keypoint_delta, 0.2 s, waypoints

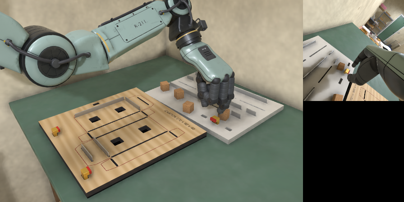R 141 376 645, 0 100 0, 64 0 -77, 16, tips 19 32 149, 20 81 150, 8 52 89, -13 48 79. Base. Camera 447, -3 48 87, 100 5 0

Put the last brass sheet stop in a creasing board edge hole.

R509508500503500497496500502t500500500i499500500m500500500r500500500 B500500500
